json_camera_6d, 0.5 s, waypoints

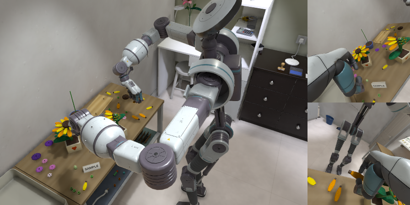R -124 -5 1696, 1 79 61, 70 43 -57, 9, tips 24 36 134, 26 77 135, 9 54 88. L -377 184 1286, 0 77 64, 68 47 -57, 14, tips 24 -34 133, 26 -82 135, 9 -54 93. Base. Camera 1271, 0 -77 -64
{"right": {"position": [-0.124, -0.005, 1.696], "rotation": [0.710, -0.439, 0.551, 0.704, 0.426, -0.568], "gripper": 0.009, "thumb": [0.024, 0.036, 0.134], "index": [0.026, 0.077, 0.135], "middle": [0.009, 0.054, 0.088]}, "left": {"position": [-0.377, 0.184, 1.286], "rotation": [0.737, -0.432, 0.519, 0.676, 0.471, -0.567], "gripper": 0.014, "thumb": [0.024, -0.034, 0.133], "index": [0.026, -0.082, 0.135], "middle": [0.009, -0.054, 0.093]}, "base": [0.000, 0.000, 0.000]}

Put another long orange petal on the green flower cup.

{"right": {"position": [-0.209, 0.045, 1.535], "rotation": [0.206, -0.594, 0.777, 0.978, 0.104, -0.180], "gripper": 0.007, "thumb": [0.024, 0.038, 0.133], "index": [0.026, 0.076, 0.135], "middle": [0.009, 0.054, 0.088]}, "left": {"position": [-0.377, 0.185, 1.287], "rotation": [0.737, -0.433, 0.518, 0.676, 0.471, -0.567], "gripper": 0.014, "thumb": [0.024, -0.034, 0.133], "index": [0.026, -0.082, 0.135], "middle": [0.009, -0.054, 0.093]}, "base": [0.000, 0.000, 0.000]}
